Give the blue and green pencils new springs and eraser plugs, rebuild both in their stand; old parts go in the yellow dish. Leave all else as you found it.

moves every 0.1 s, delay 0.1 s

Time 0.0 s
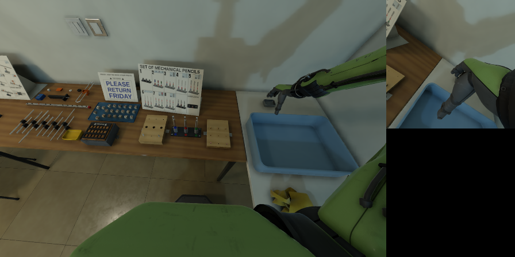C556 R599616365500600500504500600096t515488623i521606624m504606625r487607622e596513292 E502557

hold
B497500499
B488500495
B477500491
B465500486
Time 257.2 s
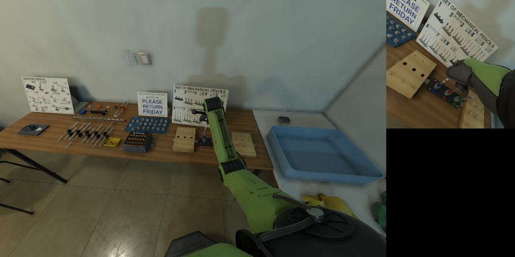C545 R518632385500599486506514599000t537582594i529615619m506539574r490537574e536613305 E483545

Rt499498502i500497501m500501495r500501494
R500503500t500498500r500501495
R500509499t499499500
R500517499t500499499
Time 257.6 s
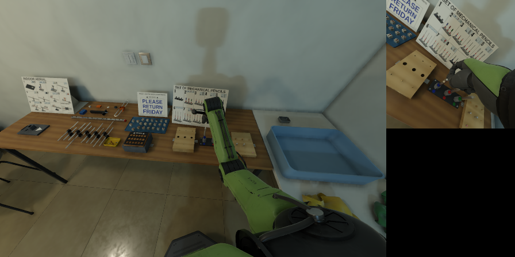C545 R518632385500599486506514599000t533579595i529610621m506540565r490537560e536613305 E483545

R500523500
R500525500500499500500
R500523500
R500518500
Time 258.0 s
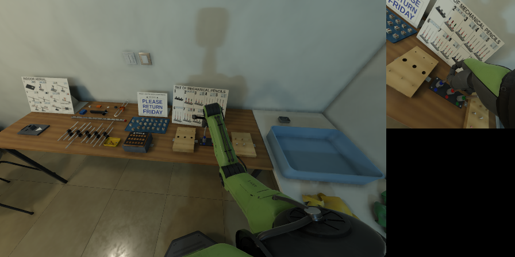C545 R518641385500599486505514599000t533578594i529610621m506540564r490537559e537616302 E483545

R500512500
R500507500
hold
hold
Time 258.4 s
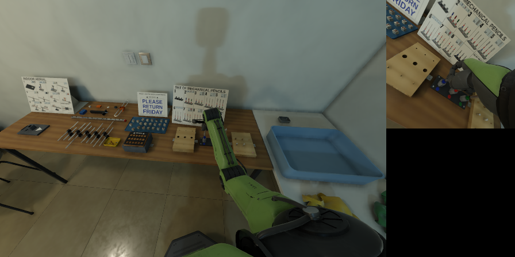C545 R518646385500599486505514599000t533578594i529610621m506540564r490537559e537617300 E483545

hold
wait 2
R502500498500501500500
R505501496500502500500
R508501497500503500500
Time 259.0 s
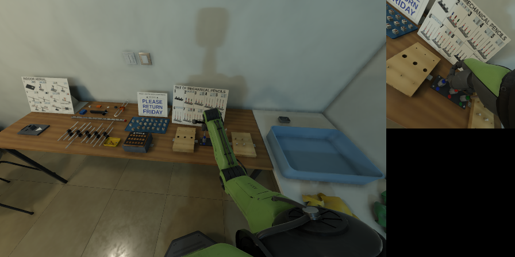C545 R518647384500599486505514599000t533578594i529610621m506540564r490537559e537618300 E483545

R509500499500504500500
R509500497500504500500
R507500494500503500500
R505500490
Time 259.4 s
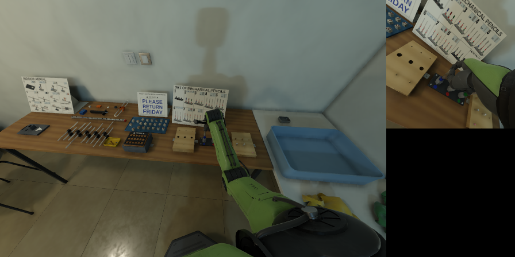C545 R522647383499599486510514599000t533578594i529611621m506540564r490537559e540619299 E483545

R502500489i499497501
R497500490499499500500
R493500492499498500500i500497502
R491500496500496500500i501498501
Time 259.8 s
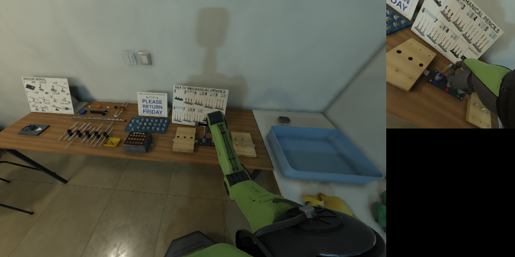C545 R523647380499599486512514598000t533578594i527610621m506540564r490537559e541621296 E483545

R490500500500495500500
R491500505500496500500i503500500
R493500509
R497500511i502503499
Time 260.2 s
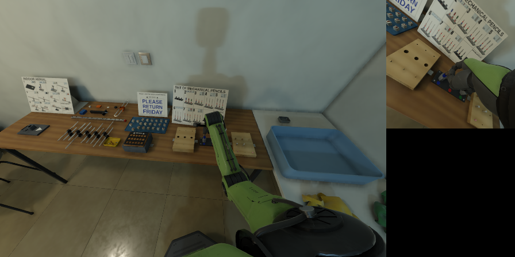C545 R520647379500599486506514599000t533578594i528606623m506540564r490537559e539621296 E483545

R501500511
R505501509500502500500
R508500505500503500500i500504499
R509500500500504500500i499503499
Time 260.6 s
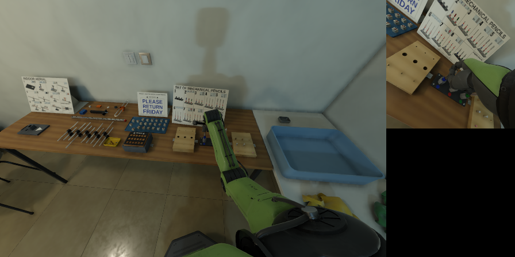C545 R519647383500599486507514599000t533578594i530608622m506540564r490537559e538618299 E483545

R509500496500504500500
R507500492500503500500i498502499
R504500490i498500500
R500500489500500500500i498498501
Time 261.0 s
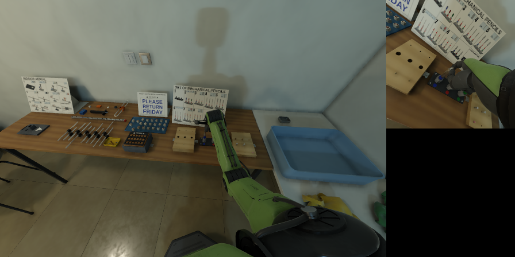C545 R523647382499599486512514598000t533578594i530614620m506540564r490537559e540619298 E483545

R497500490500498500500i499496501
R493500494500497500500
R490500497500496500500i501495501
R490500502500496500500
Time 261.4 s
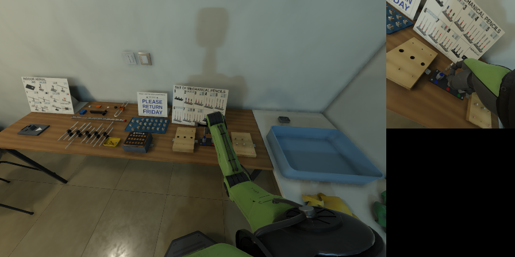C545 R522647379500599486510514598000t533578594i526611621m506540564r490537559e541621295 E483545

R490500507500496500500i503497501
R492500510i503500500
R497500511
R503500511500501500500i502504499
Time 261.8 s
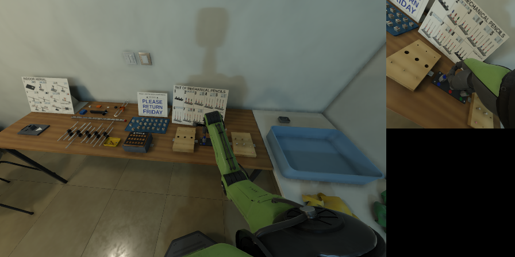C545 R519647380500599486506514599000t533578594i528604623m506540564r490537559e538620297 E483545

R507500508500503500500i501504499
R509500503500504500500
R509500499500504500500i499502500
R508501495500503500500i498500500
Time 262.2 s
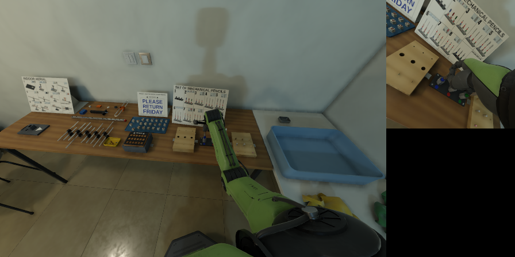C545 R521647384500599486509514599000t533578594i531610621m506540564r490537559e539618299 E483545

R506500491500502500500i497499501
R502500489i497497501
R499500489
R495500491500498500500i500496502
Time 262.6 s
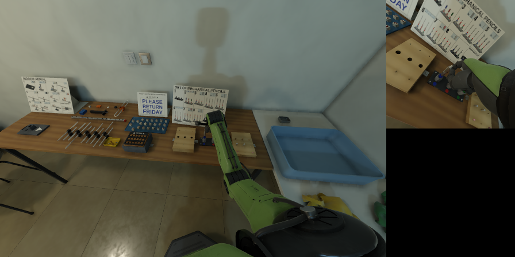C545 R523647381499599486512514598000t533578594i528613620m506540564r490537559e541620297 E483545

R492500495500496500500
R490500500500496500500i501498501
R490501504500496500500i503499500
R492500508500497500500i502500500
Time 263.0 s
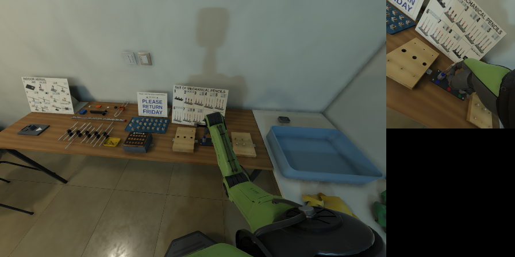C545 R521647379500599486508514599000t533578594i527608623m506540564r490537559e540621295 E483545

R495500510i502501499
R499500510
R503500508500501500500i500502499
R506500504500502500500i500505498
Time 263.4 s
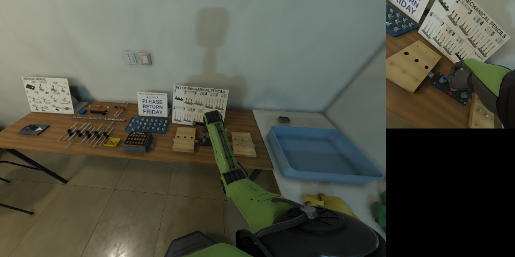C545 R519647382500599486506514599000t533578594i529606623m506540564r490537559e538619298 E483545

R506500502500503500500
R506500500i498504499
R506500499500502500500
R505500498500502500500
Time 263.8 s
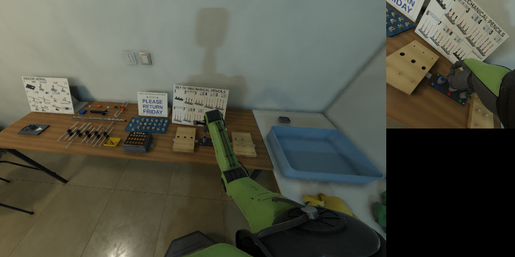C545 R521648383500599486508514599000t533578594i531612620m506540564r490537559e539619299 E483545

R504500497i497498501
R504500496500501500500
R504501495
R503501494500501500500i496495502
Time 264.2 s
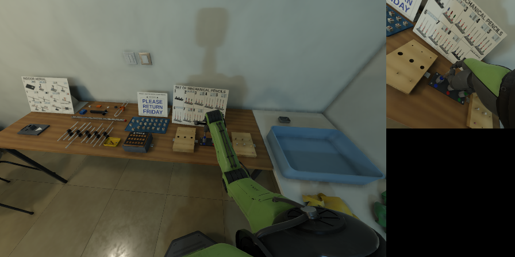C545 R522647382500599486510514599000t533578594i531615619m506540564r490537559e540619298 E483545

R503500494
R502500493
R501501493i496493503
Ri496489505
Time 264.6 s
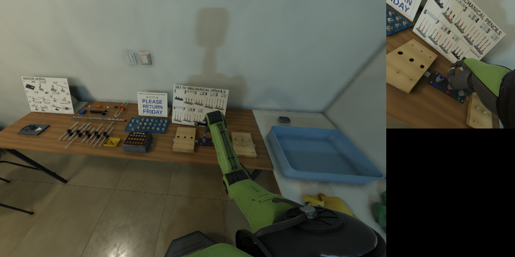C545 R522647381500599487510513599000t533578594i530618618m506540564r490537559e541620296 E483545

Ri497487506
R499501498499500500500i499489504
Ri500492502
Ri502499500
